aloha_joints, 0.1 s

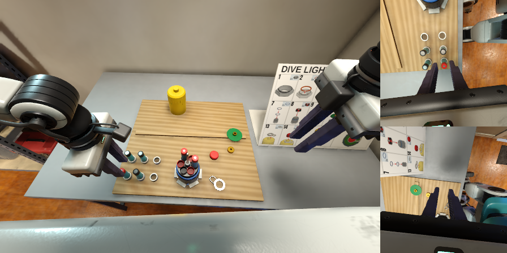R joints 97 70 -75 136 -73 103 -16, 301 -264 1026, 0 0 -100, -99 11 0, 25. L joints 114 52 -120 139 -88 72 -8, 297 193 914, 0 -1 -100, -100 0 0, 32. Torso joints 366. Base. Head -2 55. Camera 142 -2 1324, 57 -2 -82, -4 -100 0
[1.984, 0.912, -2.091, 2.422, -1.539, 1.255, -0.134, 0.25, 1.694, 1.227, -1.313, 2.366, -1.272, 1.796, -0.286, 0.19, 0.366, 0.000, 0.000, 0.000, -0.035, 0.959]

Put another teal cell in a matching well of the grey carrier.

[1.981, 0.946, -2.109, 2.430, -1.561, 1.263, -0.107, 0.25, 1.694, 1.226, -1.313, 2.367, -1.273, 1.796, -0.284, 0.19, 0.366, 0.000, 0.000, 0.000, -0.033, 0.958]
